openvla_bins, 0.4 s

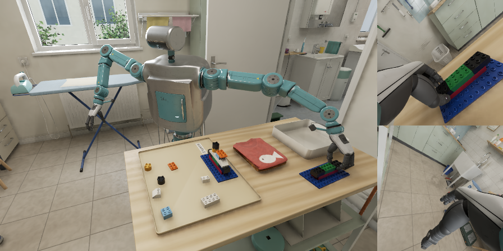R -601 -3 1309, 1 88 47, -40 44 -81, 96, tips 15 -12 123, 21 106 124, 4 106 125. L 638 170 860, 0 88 47, -39 -43 82, 25, tips 16 -25 124, 22 -65 126, 4 -66 125. Base. Camera 604, -1 -88 -47

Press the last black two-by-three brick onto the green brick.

128 128 128 128 128 128 255 128 128 128 128 128 128 128 128 128 128 130 130 123 129 124 29 127 128 128 128 128 128 128 128 128 128 128 128
